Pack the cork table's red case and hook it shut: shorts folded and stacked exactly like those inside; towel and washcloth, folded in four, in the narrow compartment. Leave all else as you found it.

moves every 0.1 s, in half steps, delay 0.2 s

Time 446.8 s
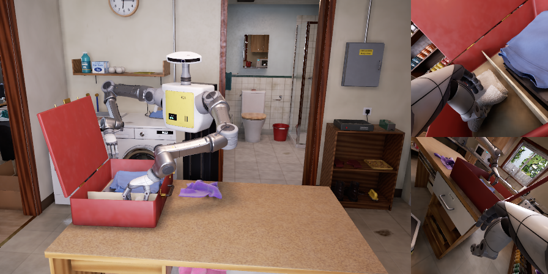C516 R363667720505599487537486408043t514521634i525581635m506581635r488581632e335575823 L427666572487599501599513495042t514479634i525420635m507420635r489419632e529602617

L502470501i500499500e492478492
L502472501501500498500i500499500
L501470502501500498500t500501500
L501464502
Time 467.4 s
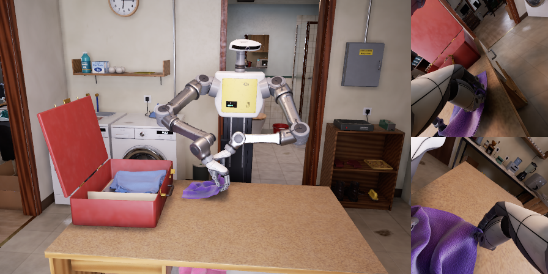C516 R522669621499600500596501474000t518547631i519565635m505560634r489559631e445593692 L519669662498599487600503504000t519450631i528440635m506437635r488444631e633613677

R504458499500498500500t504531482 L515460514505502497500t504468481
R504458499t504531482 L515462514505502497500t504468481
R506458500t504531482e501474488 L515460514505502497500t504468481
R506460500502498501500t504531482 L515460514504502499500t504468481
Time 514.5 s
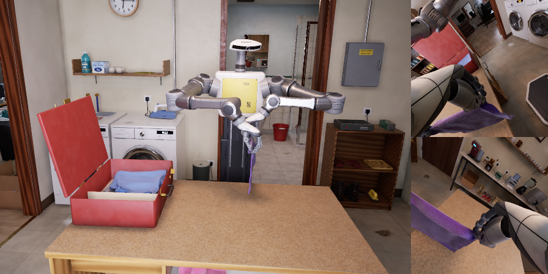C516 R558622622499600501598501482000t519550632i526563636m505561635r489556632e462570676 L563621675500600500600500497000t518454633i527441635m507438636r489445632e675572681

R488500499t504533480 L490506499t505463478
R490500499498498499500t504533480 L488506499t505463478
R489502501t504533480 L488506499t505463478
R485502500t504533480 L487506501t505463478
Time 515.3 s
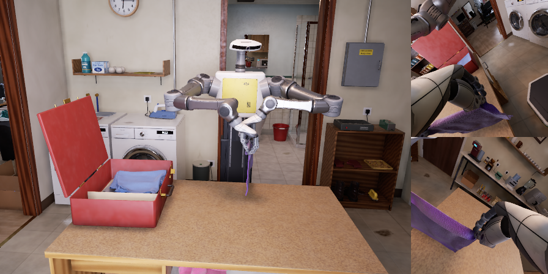C516 R553624621500600500598500483000t519550632i526563636m505561635r489556632e459571677 L558624674500600500600500497000t518454633i527441635m507438636r489445632e671576678

R478506504t504533480 L478506504t505463478
R476506504t504533480 L478506504t505463478
R478508504t504533480 L478508504t505463478
R478510504t504533480 L478510504t505463478
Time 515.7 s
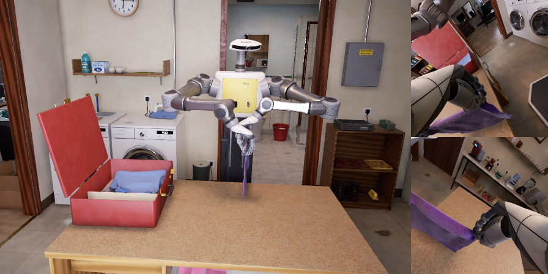C516 R550625621500600500598500483000t519550632i526563636m505561635r489556632e457572679 L555625674500600500600500497000t518454633i527441635m507438636r489445632e668578677

R478512504t504533480 L478512504t505463478
R478514504t504533480 L478514504t505463478
R480516505t504533480 L478516504t505463478
R480516505t504533480 L480518505t505463478
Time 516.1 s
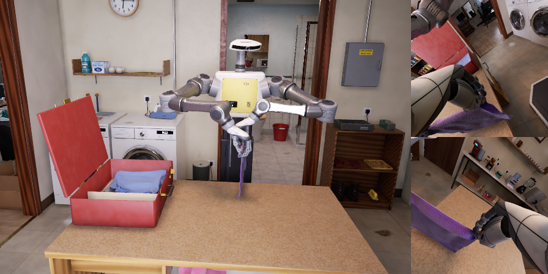C516 R544628622500600500598500483000t519550632i526563636m505561635r489556632e453573681 L550628674500600500600500497000t518454633i527441635m507438636r489445632e662582674

R478516504t504533480 L480518505t505463478
R478518504t504533480 L480516505t505463478
R478518504t504533480e490504508 L478516506t505463478
R480518505t504533480 L478518506t505463478
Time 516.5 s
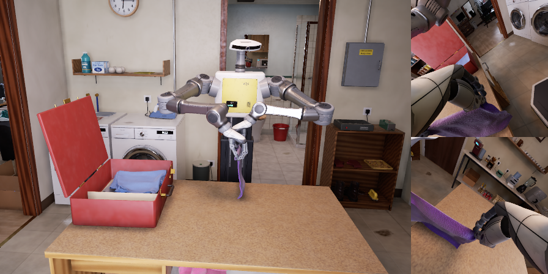C516 R540632622500600500598500483000t519550632i526563636m505561635r489556632e450576683 L546632674500600500600500497000t518454633i527441635m507438636r489445632e658586673

R480516505t504533480 L480520505t505463478
R480516505t504533480 L482518503t505463478
R482518505t504533480 L482518503t505463478
R482520505t504533480 L482518505t505463478
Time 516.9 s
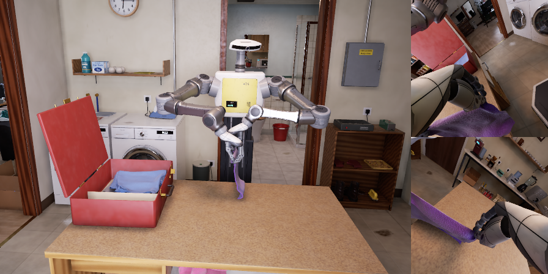C516 R536636623500600500598500483000t519550632i526563636m505561635r489556632e447576684 L541636675500600500600500497000t518454633i527441635m507438636r489445632e654590673

R484520504t504533480 L484520506t505463478
R484518504t504533480 L484520504t505463478
R484518504t504533480 L484520504t505463478
R484520504t504533480 L484520504t505463478
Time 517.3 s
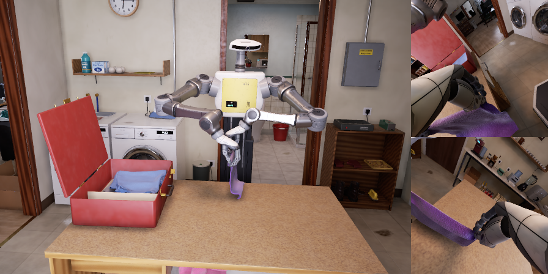C516 R532640623500600500598500483000t519550632i526563636m505561635r489556632e446579686 L538640675500600500600500497000t518454633i527441635m507438636r489445632e650594672

R484518504t504533480 L484520504t505463478
R484518504t504533480 L484520504t505463478
R484520504t504533480 L484518504t505463478
R484520504t504533480 L484518506t505463478
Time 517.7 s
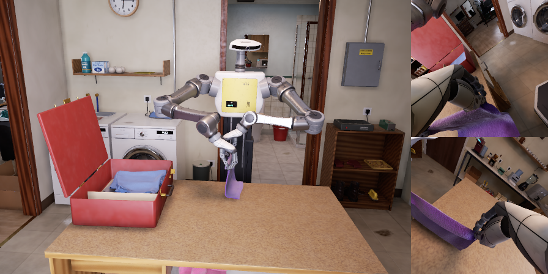C516 R529644623500600500598500483000t519550632i526563636m505561635r489556632e444581688 L534645676500600500600500497000t518454633i527441635m507438636r489445632e647598673

R482518503t504533480 L484520504t505463478
R485516502t504533480 L486518505t505463478
R493510502t504533480 L493510504t505463478
Rt504533480 Lt505463478
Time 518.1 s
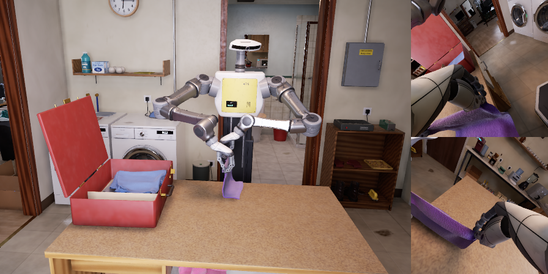C516 R526649623500600500598500483000t519550632i526563636m505561635r489556632e443583690 L531649676500600500600500497000t518454633i527441635m507438636r489445632e644601673

Rt504533480 Lt505463478
Rt504533480 Lt505463478
Rt504533480 Lt505463478
Rt504533480 Lt505463478
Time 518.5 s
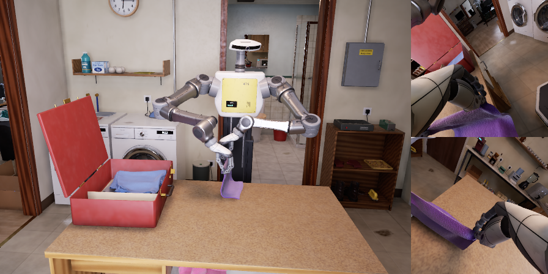C516 R525649623500600500598500483000t519550632i526563636m505561635r489556632e443583690 L531649676500600500600500497000t518454633i527441635m507438636r489445632e643602673

Rt504533480 L502498501t505463478
Rt504533480 Lt505463478
Rt504533480 Lt505463478
Rt504533480 Lt505463478
R501498502t504533480 Lt505463478
Rt504533480 Lt505463478
R497502503t504533480 L497502503t505463478
R488508505499500502500t504533480 L493508504499502502500t505463478
R482512505t504533480 L488512505499504502500t505463478
R482512505499498502500t504533480 L488514505499506504500t505463478
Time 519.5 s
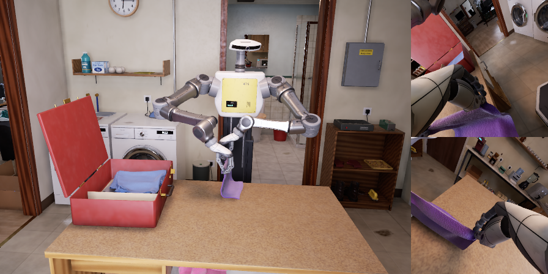C516 R525650624500600500598500483000t519550632i526563636m505561635r489556632e442584690 L530650676500600500600500497000t518454633i527441635m507438636r489445632e643602674

R482514505501498502500t504533480 L488514505499506504500t505463478
R482514505501500504500t504533480 L488514505501504502500t505463478
R484514506t504533480 L490512506501504502500t505463478
R488512505499500502500t504533480 L495514505499504502500t505463478
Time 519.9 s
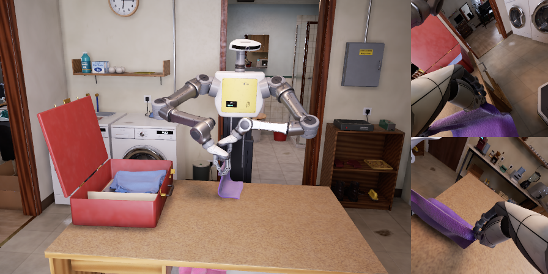C516 R521653624498600500599502483000t519550632i526563636m505561635r489556632e441585691 L528653677498600500600502493000t518454633i526441635m507438636r489445632e641604674

R495514505501500504500t504533480 L501514504499504504500t505463478
R503514503502500507500t504533480 L505516504500502506500t505463478
R512516501502500509500t504533480 L512516501502500509500t505463478
R516514500500500508500t504533480e524498482 L516516500502500509500t505463478
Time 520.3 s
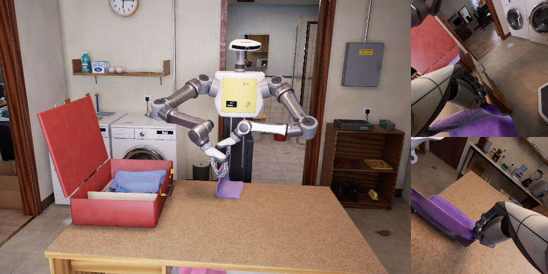C516 R519656625496600500598504483000t519550632i526563636m505561635r489556632e440585692 L526655677496600500599504490000t518454633i526441635m507438636r489445632e641606675

R518514501500500508500t504533480 L520516501500500508500t505463478
R518514501500500508500t504533480 L518516501500500508500t505462478
R520516501502500509500t504533480 L518516501500500508500t505462478
R519516499500500508500t504533480 L519516499500500506500t505462478
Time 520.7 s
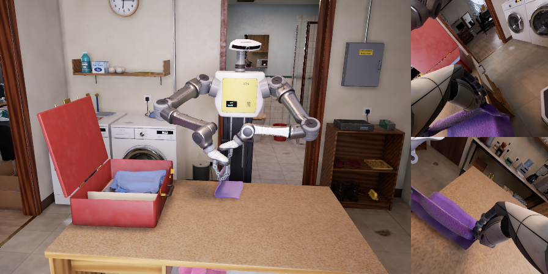C516 R521659625490599501598510483000t519550632i526563636m505561635r489556632e445585689 L529659677490599501599510490000t518454633i526442635m507438636r489445632e647609679

R519514499500500506500t504533480 L518516501500500506500t504466480
R520514501500498506500t504533480 L519516499500500506500t504466480
R518514501500498506500t504533480 L521516500500500506500t504466480
R521516500500500508500t504533480 L520516501501500504500t504466479m499515493r500501500
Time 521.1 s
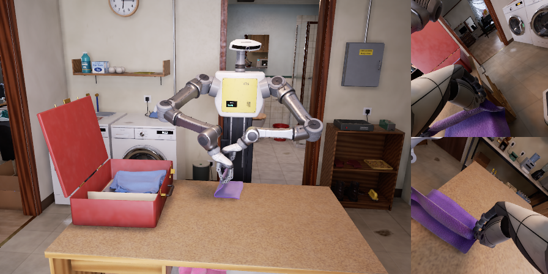C516 R525663624485599502597515483000t519550632i526563636m505561635r489556632e450587686 L533663676485599501598515490000t519451632i526444634m507438635r489445632e652610683

R519514499500502508500t504533480 L518514501501500504500t504466479
R521514500500500506500t504533480 L518514501500500506500t504466479
R518514501500500506500t504533480 L519516499500500506500t504466479
R520514501500500506500t504533480 L519516499500500506500t504466479
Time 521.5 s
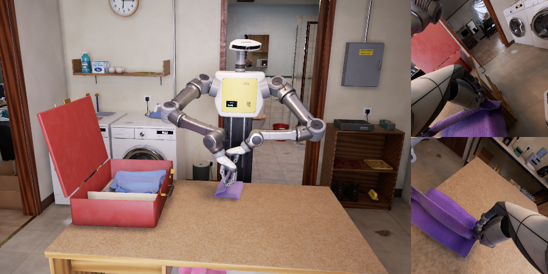C516 R528666624480598503597520483000t519550632i526563636m505561635r489556632e454588684 L536666676482598502598518490000t519451632i526444634m507438635r489446632e656611685

R518514501500500506500t504533480 L519514499501500504500t504466479
R518514501502500507500t504533480 L518514501501500504500t504466479
R518514501500500506500t504533480 L518514501501500504500t504466479
R519514499500500506500t504533480 L518514501501498504500t504466479
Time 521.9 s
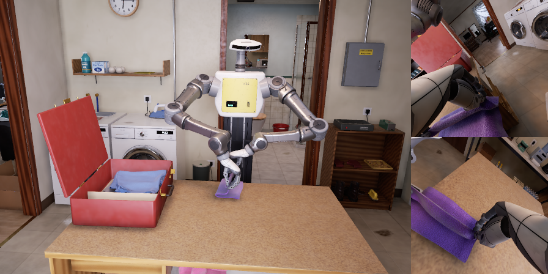C516 R533670624476597504595525484000t519550632i526563636m505561635r489556632e461590682 L540670676477597502597523490000t519450632i526444634m507438635r489446632e661610688

R519514499500500506500t504533480 L518514501501500504500t504466479
R518512501500500506500t504533480 L518514501500500506500t504466479
R518512501500500506500t504533480 L519514499t504466480
R518512501500500506500t504533480 L516512500499500504500t504466480
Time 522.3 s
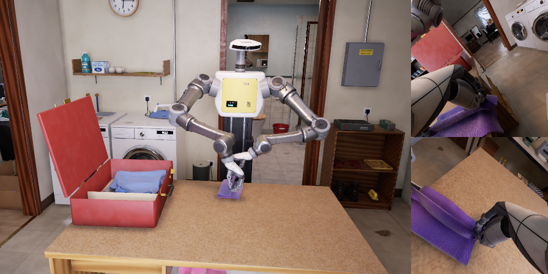C516 R536673623472596505594529484000t519550632i526563636m505561635r489556632e465591680 L544672675474597503596526491000t519450632i526444634m507438636r489446632e663610689

R516510500t504533480 L516510500499500504500t504466479
R515508500499500502500t504533480 L514510502t504466479i494520490
R510508501499500502500t504533480 L512508501t504466479
R510506501t504533480 L510508503501500502500t504466480
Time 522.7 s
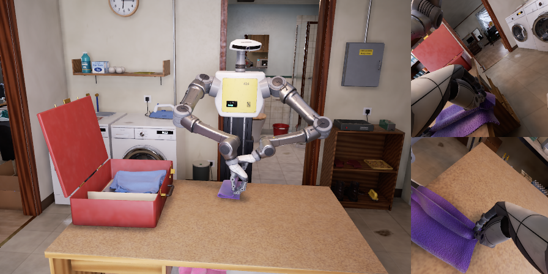C516 R540676623468595505593533484000t519550632i526563636m505561635r489556632e472592679 L548676675470595502595530491000t519450632i526444634m507438636r489446632e667608691

R512506501499500502500t504533480 L512506501t504466480
R512506501t504533480 L512506501t504466480
R508504502t504533480 L508504500t504466479r500501499
Rt504533480 Lt504466479
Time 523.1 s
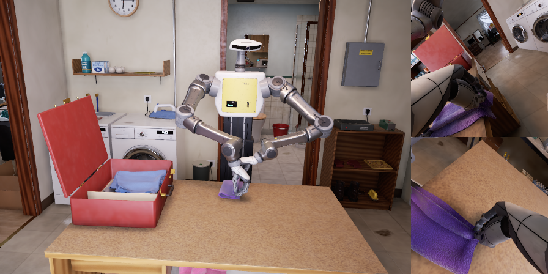C516 R542678622467594505593534484000t519550632i526563636m505561635r489556632e475593678 L550677675469595503595531491000t519450632i526444634m507438636r489446632e669607691

Rt504533480 Lt504466479
Rt504533480 Lt504466479
Rt504533480 Lt504466479
Rt504533480 Lt504466479
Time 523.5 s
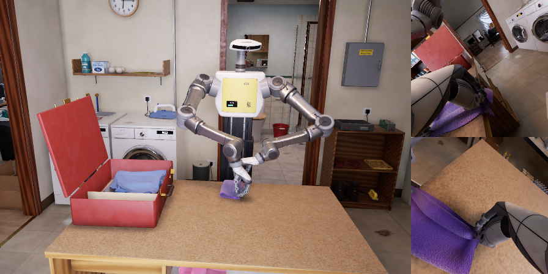C516 R543678622467594505593534484000t519550632i526563636m505561635r489556632e476594678 L551678674469595503595531491000t519450632i526444634m507438636r489446631e669606691

Rt504533480 Lt504466479
Rt504533480 L496500505t504466479
R497498503t504533480 Lt504466479
Rt504533480 Lt504466479
Rt504533480 Lt504466479
Rt504533480 Lt504466479
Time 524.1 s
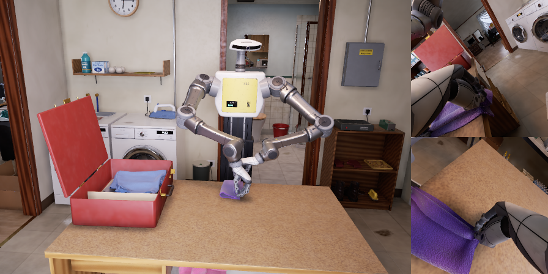C516 R543678622467594505593534484000t519550632i526563636m505561635r489556632e475594678 L551678675469595503595531491000t519450632i526444634m507438636r489446631e668607691

Rt504533480 Lt504466479
R499498502501500502500t504533480 L499496502499500502500t504466479
R504496501501500504500t504533480 L503494503499500504500t504466479
R509494498502498507500t504533480 L507494504501500504500t504466479
R509494498502498507500t504533480 L511494505500500506500t504466479
R509492498502500507500t504533480 L512492503500500506500t504466479
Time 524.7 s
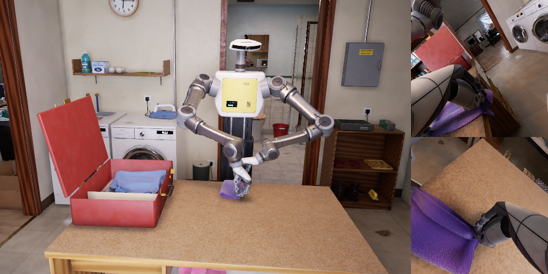C516 R544678622465593506592536484000t519550632i526563636m505561635r489556632e478593677 L551678675468595503594532491000t519450632i526444634m507438636r489446631e670606691

R509492498500500506500t504533481 L509492505500500506500t504466479e503466480
R509492498500500506500t504533481 L507494506500502506500t504466479e499462475
R508494500500500506500t504533480 L509496505501502504500t504466480r500501500
R512496501501500504500t504533480r500499500 L512496503501500504500t504466480
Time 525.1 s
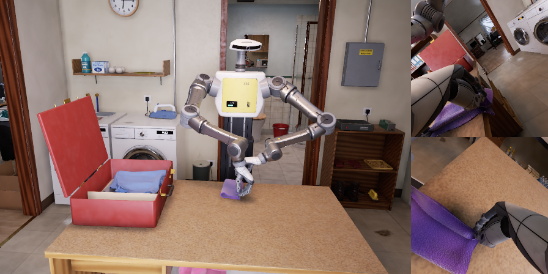C516 R546677622460592507590540485000t519550632i526563636m505561635r489556632e482592676 L553676675463593503592537491000t519450632i527444634m507438636r489446631e671600689

R513498499501500504500t504533480 L513496504t504466480e499468481
R513498499501500504500t504533480 L512496503501500502500t504466479e500474485
R513496499500500506500t504533480 L512498503501500502500t504466479e502484492
R513496499t504533480 L510496503501500504500t504466479e506494502
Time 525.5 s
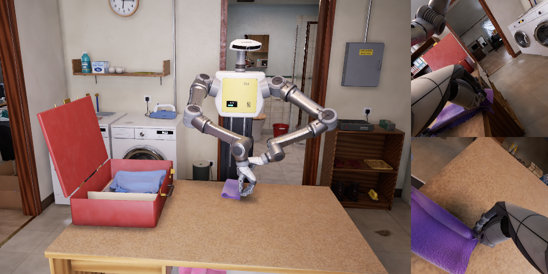C516 R548676621457590508589544485000t519551632i526563636m505561635r489555632e487591675 L556676675461592504591540490000t519450632i527444634m507438636r489446632e672595686

R512496501499500504500t504533480 L511496505t504466480e512510516
R510496503499500504500t504533480 L509496507t504466480e513520522
R504498501t504533480 L505498505500500500500t504466479e508514515
Rt504533480 Lt504466479e502508507
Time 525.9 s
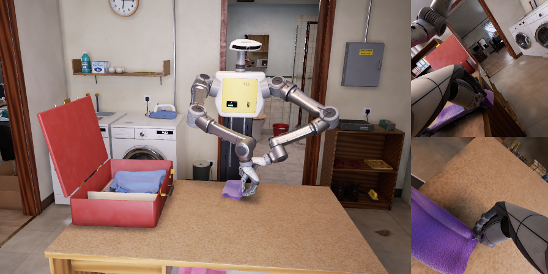C516 R551676621455589508588546485000t519551632i526563636m505561635r489555632e490591675 L559676675458591504590542491000t519450632i527444634m507438636r489446632e673594687

R498498501t504533480 Lt504466479
Rt504533480 Lt504466479
R497496503t504533480 L495498503t504466479
R491492504499500496500t504533480 L491494502499498496500t504466479e486482477
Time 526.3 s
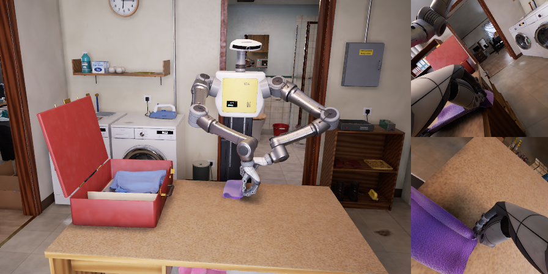C516 R551676621454588508587547485000t519551632i526563636m505561635r489555632e492591675 L559676675458591504590542491000t519450632i527444634m507438636r489446632e675595689

R482486505498500493500t504533480 L482486503500500492500t504466479e480472467
R476484506498500491500t504533480 L475480508500502492500t504466479e484490481
R478484506499500489500t504533480e465490501 L475480510498500491500t504466479e493516502
R480482505499500489500t504533480e466492503 L479482509498500491500t504466479e497526512
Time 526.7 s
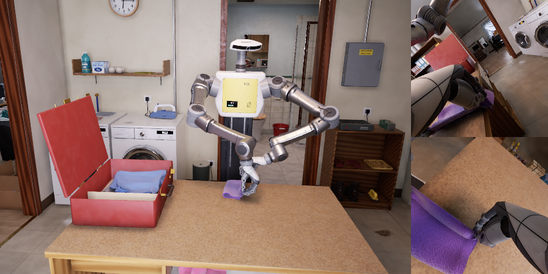C516 R549674621456590507588544485000t519551632i526563636m505561635r489555632e486590675 L558675674461592505592539491000t519450632i527444634m507438636r489446632e672593685

R480482505498500491500t504533480e465494505 L479484507498498493500t504466479e495528511
R479484507498500491500t504533480 L478486504500498494500t504466479e490526506
R478486506498500491500t504533480 L479488502498500493500t504466479
R476488504500500492500t504533480 L476488504500500494500t504466479
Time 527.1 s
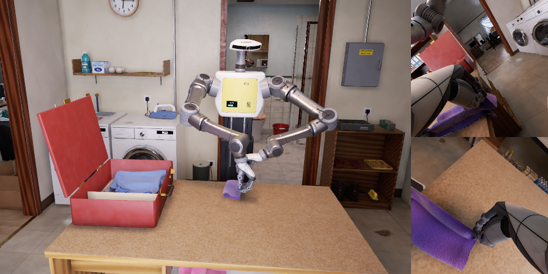C516 R546672622463593506591538485000t519551632i526563636m505561635r489555632e477589676 L554672675466594503594534491000t519450632i527444634m507438636r489446632e672599688

R476492506500500494500t504533480 L476490506499500496500t504466479
R476492506t504533480m500487494 L476490506499500496500t504466479
R476492506499500498500t504533480 L476492506499500496500t504466479
R476492506499500496500t504533480 L476494504499500496500t504466479
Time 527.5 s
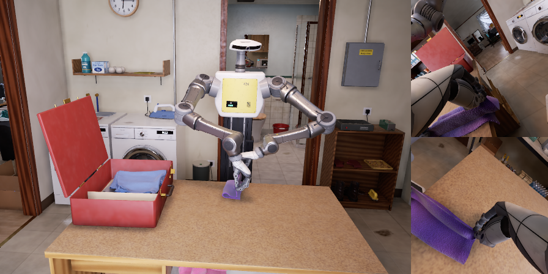C516 R541670622468594505593533484000t519551632i526563636m505561635r489555632e471588677 L549670675470595503595530490000t519450632i527444634m507438636r489446632e669602688

R474494505499500496500t504533480m501487494 L474494503t504466479
R474494505499500496500t504533480 L474492503499500498500t504466479
R476494504t504533480 L476494506499500496500t504466479
R480496505501500496500t504533480 L478496504499500496500t504466479
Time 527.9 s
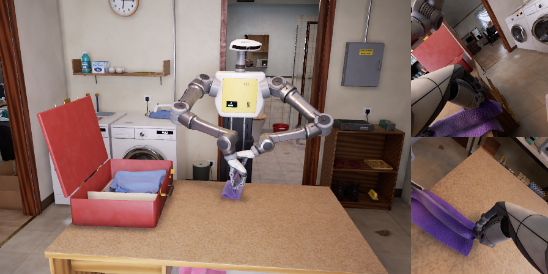C516 R537669623470595505594531484000t519550632i526563636m505561635r489555632e466588679 L545669676473596503596528490000t519450632i527444634m507438636r489446631e666604687

R484500504t504533480 L484500504t504466479
R491506504500500500500t504533480 L491504504t504466479
R498510501499500504500t504533480 L497510503499498504500t504466479
R504514501501500504500t504533480 L504514501t504466479
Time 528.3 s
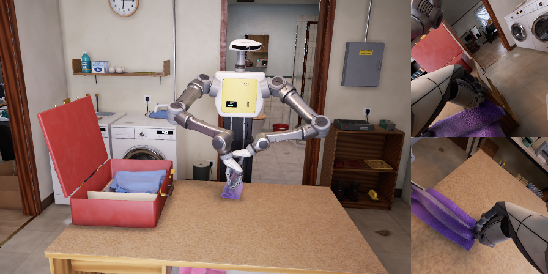C516 R533668623472596505595528484000t519551632i526563636m506561635r489555632e462588680 L541668676475597503596525490000t519450632i527444634m507438636r489447631e662607685

R506514502501500504500t504533480 L508518502500500506500t504466479
R508516502501500504500t504533480 L508518502t504466479
R508516502501500504500t504533480 L508516502501500504500t504466479
R508514502t504533480 L508514500t504466479
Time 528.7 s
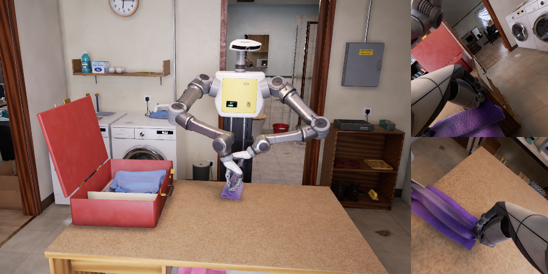C516 R533672623469595506594531484000t519551632i526563636m506561635r489555632e465590680 L541672676472596503595528490000t519450632i527444634m507438636r489447631e662608687

R508512500499500502500t504533480 L508514500499500502500t504466479
R510512501t504533480 L508512502499500502500t504466479
R510512503499498502500t504533480 L510512503t504466479
R510512503t504533480 L510514503499500502500t504466479
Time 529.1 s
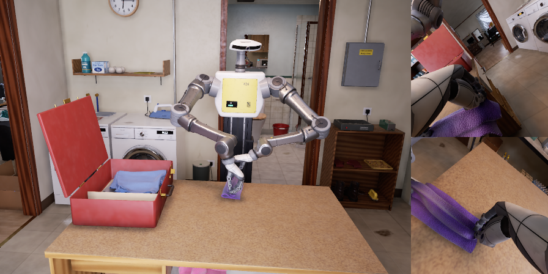C516 R535675623467594506593533484000t519551632i526563636m506561635r489555632e468591679 L543675676470595503595530491000t519450632i527444634m507438636r489447631e663608688

R510510503499500502500t504533480 L508512502t504466479
R506506502t504533480 Lt504466479
Rt504533480 Lt504466479
Rt504533480 L499498502t504466479
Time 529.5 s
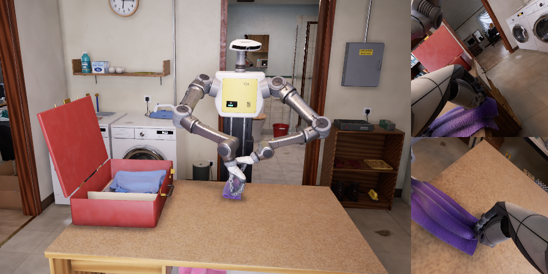C516 R537678623466594506593534485000t519550632i526563636m506561635r489555632e471593679 L545678676469595503595531490000t519450632i527444634m507438636r489447631e664608688

Rt504533480 Lt504466479
Rt504533480 Lt504466479
Rt504533480 Lt504466479
Rt504533480 Lt504466479
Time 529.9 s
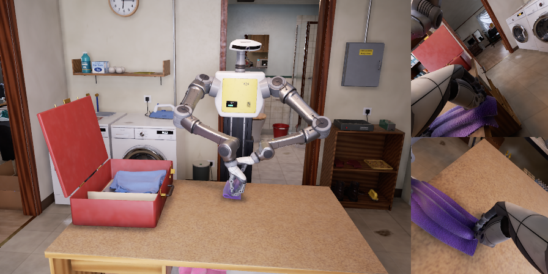C516 R537678623466594506593534485000t519550632i526563636m506561635r489555632e471593679 L545678676469595503595531490000t519450632i527444634m507438636r489447631e664608688

R498492501499500498500t504533480 L497490503501500498500t504466479
R495478503498500493500t504533480 L495478503500500494500t504466479
R493466502498500491500t504533480 L493468502498500491500t504466479
R491462504498500491500t504533480 L493464504499500489500t504466479
R491462504498500491500t504533480e477482502 L493462504501500490500t504466479
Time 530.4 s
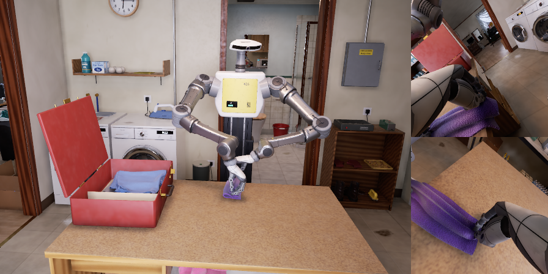C516 R537674623470595505594531484000t519551632i526563636m506561635r489555632e468592680 L545674676472596502596528490000t519450632i527444634m507438636r489447631e664607688

R493464504499500489500t504533480e476482504 L493464502501500490500t504466479
R491464502499500489500t504533480 L493464502499500489500t504466479
R491464502499500489500t504533480 L491464502499500489500t504466479
R489466503498500491500t504533480 L489466503498500491500t504466479
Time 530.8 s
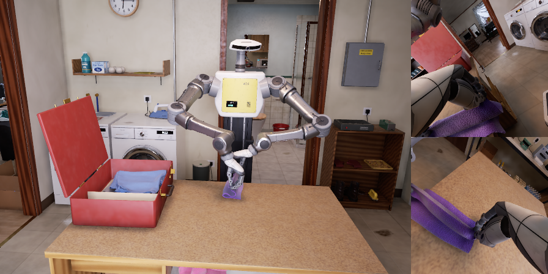C516 R535667623476597504596524484000t519551632i526563636m506561635r489555632e462588681 L544667676479598502597521490000t519450632i527444634m507438636r489447631e663604685

R486466505498500491500t504533480 L486468505500500492500t504466479
R484468504498500491500t504533480 L484468506500500492500t504466479
R482468505498500491500t504533480 L482468505500500494500t504466479
R482470505498500491500t504533480 L482468503498500493500t504466479
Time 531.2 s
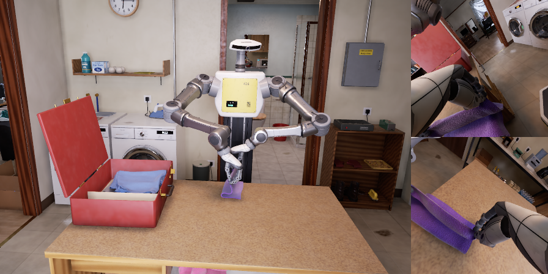C516 R533660623482598502597518484000t519551632i526563636m506561635r489555632e456586683 L541661676485599502598515490000t519450632i527444634m507438636r489447631e659601681

R480470505498500491500t504533480 L482470503498500493500t504466479
R482470505500500492500t504533480 L481470503500500494500t504466479
R481468503500500492500t504533480 L480470505500500494500t504466479
R482472503498500491500t504533480 L482470503500500494500t504466479
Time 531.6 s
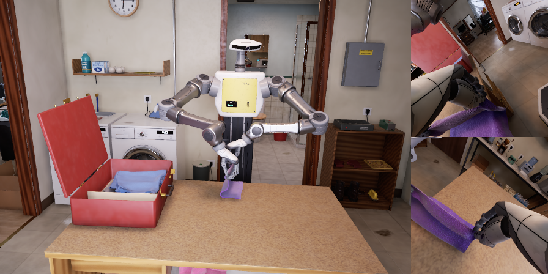C516 R530655624488599501598512484000t519551632i526563636m506561635r489555632e451584685 L538655676489599501599511490000t519450632i527444634m507438636r489447631e656599678

R481476503498500491500t504533480 L482474505500500494500t504466479
R480482505498500491500t504533480 L480482505500500494500t504466479
R480490505500500494500t504533480 L480492505499500496500t504466479
R480500505t504533480 L478500504499500496500t504466479
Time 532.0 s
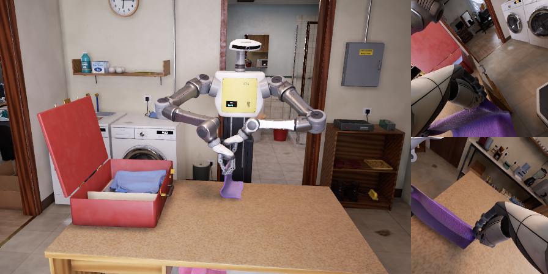C516 R526650624495600500598505484000t519550632i526563636m506561635r489555632e444583688 L534650677494600501599506490000t519450632i527444634m507438636r489447631e649596673

R478508504501500498500t504533480 L480506505t504466479
R478510504t504533480 L478508504499500498500t504466479
R480510505499500496500t504533480 L478510504499500498500t504466479
R480508505t504533480 L478510504499500498500t504466479
